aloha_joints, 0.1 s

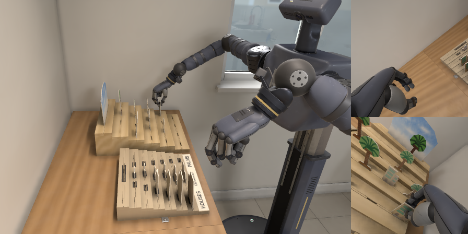R joints 71 98 -98 101 71 -28 25, 430 -560 932, 0 0 -100, 99 -16 0, 0, tips 15 40 124, 24 53 125, 6 53 125, -10 40 63, -21 39 57. L joints 87 72 -62 107 81 -81 24, 529 350 1203, 0 0 -100, -99 17 0, 19, tips 15 -30 124, 24 -64 125, 7 -64 125, -10 -40 66, -21 -39 60. Torso joints 762. Base. Camera 807 781 1549, -30 -84 -45, -95 31 6
[1.521, 1.251, -1.074, 1.864, 1.413, -1.419, 0.427, 0.20, 0.015, -0.030, 0.124, 0.024, -0.064, 0.125, 0.007, -0.064, 0.125, -0.010, -0.040, 0.066, -0.021, -0.039, 0.060, 1.239, 1.705, -1.708, 1.758, 1.234, -0.485, 0.439, 0.00, 0.015, 0.040, 0.124, 0.024, 0.053, 0.125, 0.006, 0.053, 0.125, -0.010, 0.040, 0.063, -0.021, 0.039, 0.057, 0.762, 0.000, 0.000, 0.000]

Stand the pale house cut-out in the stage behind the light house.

[1.520, 1.251, -1.074, 1.864, 1.413, -1.419, 0.427, 0.20, 0.015, -0.030, 0.124, 0.024, -0.063, 0.125, 0.007, -0.064, 0.125, -0.010, -0.040, 0.066, -0.022, -0.039, 0.059, 1.259, 1.731, -1.653, 1.795, 1.266, -0.559, 0.412, 0.00, 0.017, 0.056, 0.118, 0.022, 0.044, 0.122, 0.006, 0.046, 0.121, -0.010, 0.040, 0.060, -0.021, 0.039, 0.055, 0.762, 0.000, 0.000, 0.000]
